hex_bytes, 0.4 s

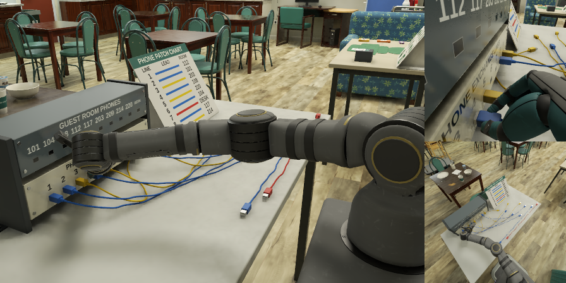R -289 433 824, -55 75 36, 55 0 84, 1, tips 10 31 103, 13 53 105, 6 37 53. Base. Camera 1312, 0 39 92, 100 0 0

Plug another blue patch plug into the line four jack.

8167EF81D800800800FFF7E380A7FB800800800800800800800800800
